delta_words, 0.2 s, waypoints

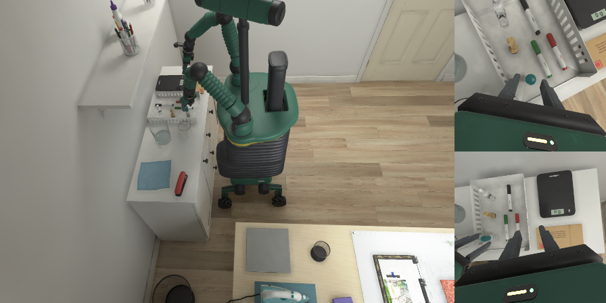R -383 1303 1563, -33 94 -2, -7 0 100, 42. L -374 1440 1350, -26 93 24, 67 0 75, 50. Base. Camera 1544, -6 83 56, 100 7 0

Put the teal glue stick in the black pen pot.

R right 0 L down 10 tipaway 0
